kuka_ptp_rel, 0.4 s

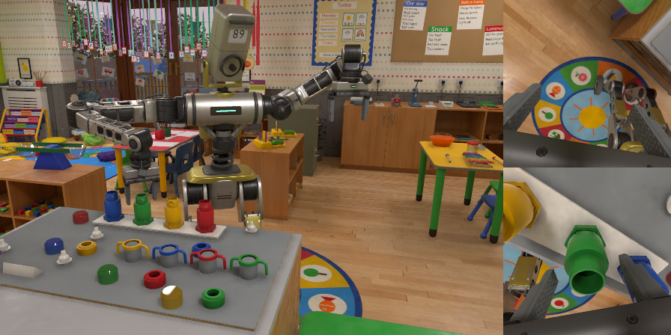R joints 95 80 -110 131 -94 87 33, 276 -317 106, -16 -6 -99, 31 -95 0, 78. L joints -1 118 20 105 123 -99 23, 337 386 370, 0 0 -100, 0 -100 0, 110. Torso joints 420. Base. Camera 1593 -222 571, -94 20 -27, 21 98 0

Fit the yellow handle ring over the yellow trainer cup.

R: PTP_REL {A1 4.75, A2 -7.55, A3 -1.00, A4 -12.69, A5 3.99, A6 -2.01, A7 -5.71}
L: PTP_REL {A1 -0.08, A2 0.03, A3 0.24, A4 -0.13, A5 0.05, A6 -0.18, A7 0.02}
SET_torso({t1 -1.0})
